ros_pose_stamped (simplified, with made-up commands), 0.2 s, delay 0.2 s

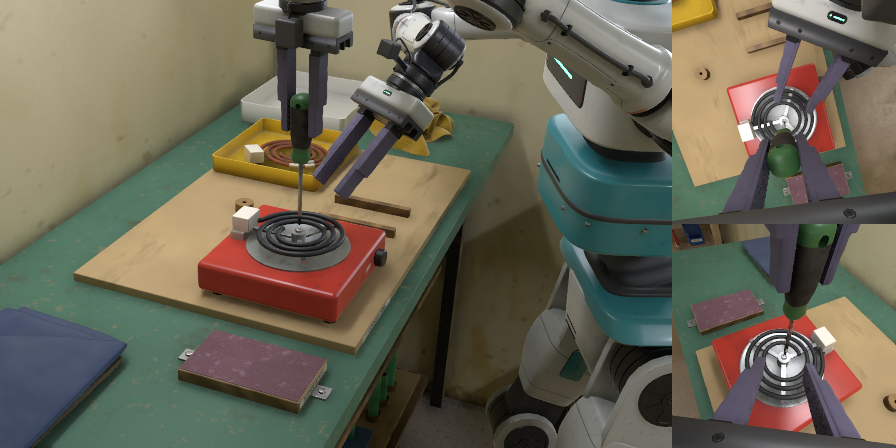R 468 12 165, 60 37 -71, 53 -85 0, 50. L 517 41 266, -2 -2 -100, -87 50 0, 33. Base. Camera 510 1202 714, -4 -89 -46, -100 2 4
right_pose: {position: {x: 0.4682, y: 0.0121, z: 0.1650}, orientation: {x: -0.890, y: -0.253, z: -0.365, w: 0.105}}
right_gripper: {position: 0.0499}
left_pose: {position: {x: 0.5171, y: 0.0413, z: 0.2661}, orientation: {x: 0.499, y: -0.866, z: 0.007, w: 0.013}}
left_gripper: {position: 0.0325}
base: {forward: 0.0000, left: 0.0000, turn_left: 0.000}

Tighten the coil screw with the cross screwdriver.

right_pose: {position: {x: 0.4681, y: 0.0120, z: 0.1648}, orientation: {x: -0.890, y: -0.253, z: -0.365, w: 0.105}}
left_pose: {position: {x: 0.5166, y: 0.0415, z: 0.2598}, orientation: {x: 0.269, y: -0.963, z: 0.004, w: 0.013}}
left_gripper: {position: 0.0001}
